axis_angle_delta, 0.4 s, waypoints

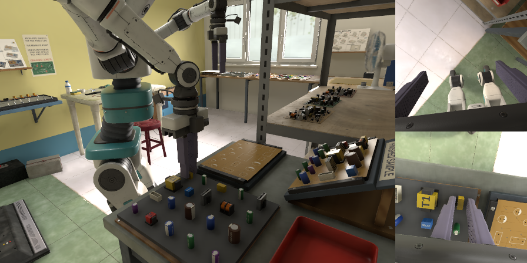R 230 -461 897, 0 0 -100, 75 66 0, 22. L 439 38 1118, 0 0 -100, 0 -100 0, 128. Base. Camera 170 -1041 1217, 14 93 -34, 99 -16 -4

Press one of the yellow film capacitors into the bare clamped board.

right position: -0.1 0.0 -0.6; rotation: -0.79 -0.61 0.06 0.1; gripper: 0.0
left position: 0.0 0.1 0.0
base: 0.0 0.0 0.0
